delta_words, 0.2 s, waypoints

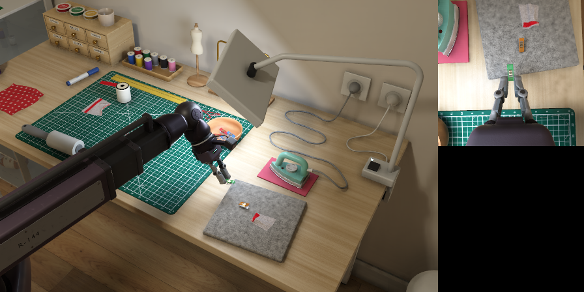R 16 885 900, 47 83 -29, -52 0 -85, 9. Camera 943, 0 65 76, 100 0 0

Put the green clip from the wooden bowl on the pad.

R right 8 down 3 near 47 tipaway 1 tipleft 1 close 9
